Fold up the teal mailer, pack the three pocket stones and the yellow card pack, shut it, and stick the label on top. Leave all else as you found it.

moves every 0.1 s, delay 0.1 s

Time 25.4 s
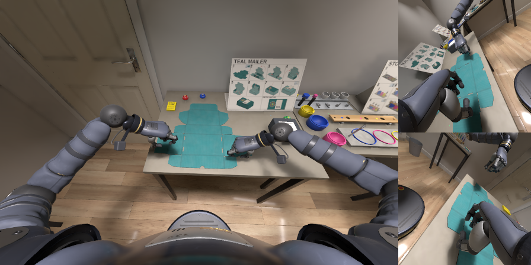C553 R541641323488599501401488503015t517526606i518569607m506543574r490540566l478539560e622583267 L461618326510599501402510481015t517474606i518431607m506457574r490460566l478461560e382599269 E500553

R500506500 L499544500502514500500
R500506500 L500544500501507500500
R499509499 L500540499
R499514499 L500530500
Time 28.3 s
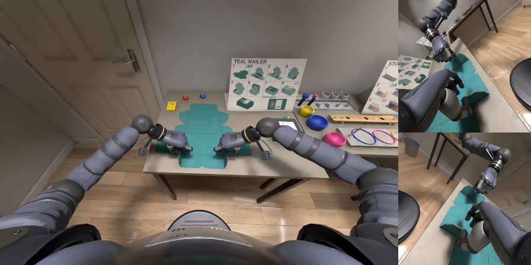C553 R524635324488599500401488504012t517529603i518569607m506543574r490540566l478539560e615587276 L477635326512599500401512504011t516470603i518431607m506457574r490460566l478461560e395607275 E500553

R483510500501500508500t500498502 L516510499499500492500t501502502
R490517500501500515500t500497503 L511517499499500485500t500503502
R494520500501500519500t500496503 L507520499499500481500t500504502
R494518501501500519500 L506518500500499481500
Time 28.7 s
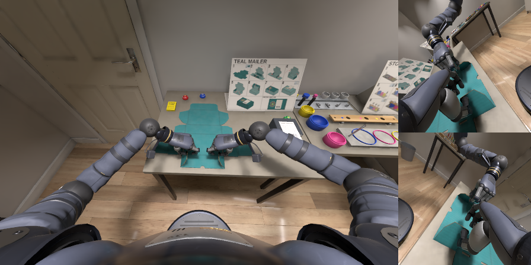C553 R517638324481598501402481504012t517529604i518569607m506543574r490540566l478539560e611593275 L484638326519598499402519504012t517471605i518431607m506457574r490460566l478461560e399611273 E500553

R495517500501500517500t500497502 L504516501500499483500t500503501
R496513500501500513500e494515488 L503513500500500487500
R499503500500500502500 L501502500500500498500t500502501
R503493500500500490500 L498492500500500510500
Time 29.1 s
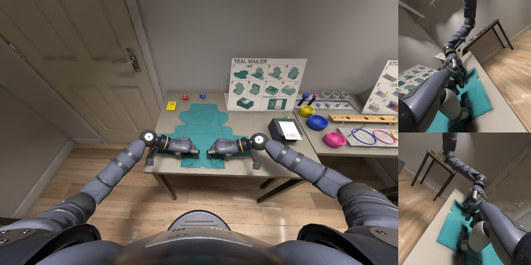C553 R513645325454589502411454504016t517525607i518569607m506543574r490540566l478539560e609601269 L488645326546589498411546504015t517475607i518431607m506457574r490460566l478461560e402617265 E500553

R508487500499500484500 L492487501500500517500
R513483500499500482500 L486484501501500518500
R520487500500500482500t500499499 L480488500501500518500
R525493502500500484500t500500499 L476493503501500516500t500499499
